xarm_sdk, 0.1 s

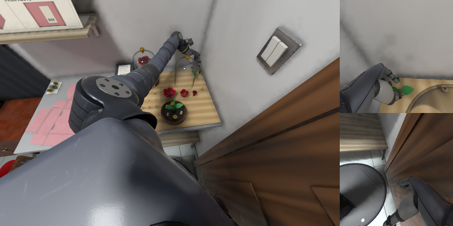R 153 -164 648, -43 0 -90, 89 15 -43, 96, tips 15 -12 123, 21 106 124, 4 106 125, -13 107 122, -28 104 102. L 639 443 859, -10 -46 -88, -99 13 4, 11, tips 15 -29 125, 15 -65 125, 6 -43 74, -10 -40 66, -21 -39 60. Base. Head 51 60. Camera 92 52 1378, 31 38 -87, 77 -63 0
right.set_servo_cartesian([152.6, -164.1, 647.9, -154.8, -3.8, 97.6])
right.set_gripper_position(850)
right.move_thumb(14.9, -12.0, 123.1)
right.move_index(21.1, 105.7, 124.2)
right.move_middle(3.9, 106.3, 125.3)
right.move_ring(-12.6, 106.7, 121.6)
right.move_little(-28.2, 104.4, 102.2)
left.set_servo_cartesian([639.3, 443.0, 859.0, 177.3, -27.8, -96.1])
left.set_gripper_position(94)
left.move_thumb(14.7, -28.6, 124.7)
left.move_index(15.0, -65.1, 125.0)
left.move_middle(6.4, -43.4, 74.5)
left.move_ring(-9.8, -40.0, 66.3)
left.move_little(-21.3, -38.8, 59.7)
base.move(0.0, 0.0, 0.0)
head.move(50.7, 60.2)

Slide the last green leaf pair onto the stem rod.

left.set_servo_cartesian([639.4, 443.2, 853.8, 177.3, -27.8, -96.1])
left.set_gripper_position(98)
left.move_thumb(14.8, -28.6, 124.7)
left.move_index(14.8, -65.6, 125.0)
left.move_middle(6.3, -43.3, 74.5)
left.move_ring(-9.8, -40.1, 65.7)
left.move_little(-21.4, -38.8, 59.3)
head.move(50.6, 60.2)
